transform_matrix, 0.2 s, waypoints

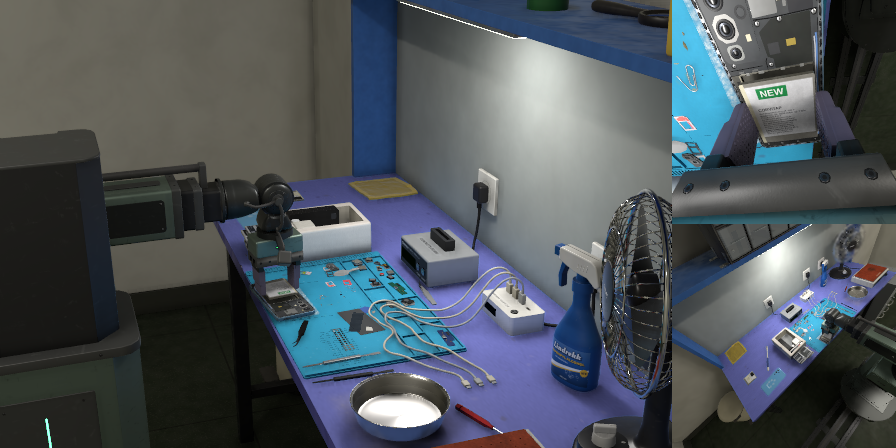R 50 -437 35, 0 0 -100, -11 99 0, 57. Camera -1478 -72 762, 89 -28 -36, -31 -95 -1
matrix: -0.994 -0.107 -0.001 0.050 -0.107 0.994 0.000 -0.437 0.001 0.001 -1.000 0.035; gripper: 0.057

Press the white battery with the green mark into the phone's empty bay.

matrix: -0.994 -0.107 -0.001 0.050 -0.107 0.994 0.000 -0.437 0.001 0.001 -1.000 0.030; gripper: 0.054
